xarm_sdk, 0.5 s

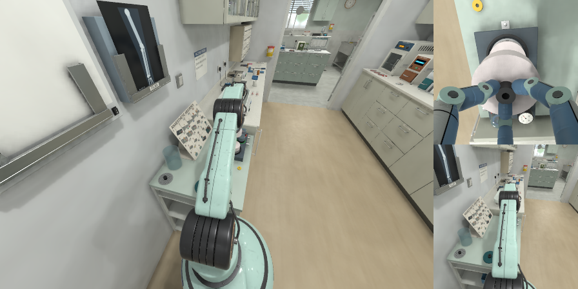R -140 -666 233, -1 4 -100, 65 -76 -4, 17, tips 0 -16 147, 15 8 146, -15 8 146. Base. Head -89 41. Camera -30 126 774, 1 -75 -66, -100 -2 0
arm.set_servo_cartesian([-140.0, -666.0, 233.0, -177.8, -0.8, 40.2])
arm.set_gripper_position(104)
arm.move_thumb(0.0, -16.4, 146.6)
arm.move_index(15.1, 8.2, 146.0)
arm.move_middle(-14.7, 7.8, 145.9)
base.move(0.0, 0.0, 0.0)
head.move(-89.1, 41.0)

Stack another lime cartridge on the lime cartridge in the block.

arm.set_servo_cartesian([-140.3, -666.0, 166.3, -177.9, -0.8, 40.2])
arm.set_gripper_position(15)
arm.move_thumb(0.0, -3.0, 140.1)
arm.move_index(0.9, -2.3, 137.9)
arm.move_middle(-1.1, -2.7, 137.8)
base.move(-0.2, 0.2, 0.0)
head.move(-89.0, 41.0)
